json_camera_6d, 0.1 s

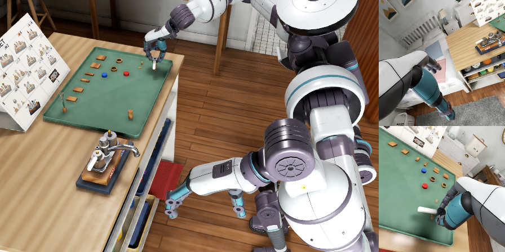R -158 -313 1796, -6 72 69, -94 -28 20, 10, tips 21 36 153, 24 77 155, 9 55 79. L 39 176 837, -7 72 69, 100 9 1, 119, tips 21 14 152, 30 -130 154, 6 -130 154. Camera 1927, 6 -73 -68
{"right": {"position": [-0.158, -0.313, 1.796], "rotation": [-0.335, 0.636, -0.695, -0.940, -0.275, 0.201], "gripper": 0.010, "thumb": [0.021, 0.036, 0.153], "index": [0.024, 0.077, 0.155], "middle": [0.009, 0.055, 0.079]}, "left": {"position": [0.039, 0.176, 0.837], "rotation": [0.059, -0.684, 0.727, 0.996, 0.091, 0.005], "gripper": 0.119, "thumb": [0.021, 0.014, 0.152], "index": [0.030, -0.130, 0.154], "middle": [0.006, -0.130, 0.154]}}

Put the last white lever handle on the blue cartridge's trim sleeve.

{"right": {"position": [-0.166, -0.301, 1.752], "rotation": [-0.115, 0.682, -0.723, -0.991, -0.127, 0.039], "gripper": 0.000, "thumb": [0.023, 0.052, 0.149], "index": [0.026, 0.062, 0.149], "middle": [0.009, 0.056, 0.079]}, "left": {"position": [0.039, 0.176, 0.837], "rotation": [0.061, -0.684, 0.727, 0.996, 0.092, 0.004], "gripper": 0.119, "thumb": [0.021, 0.014, 0.152], "index": [0.030, -0.130, 0.154], "middle": [0.006, -0.130, 0.154]}}
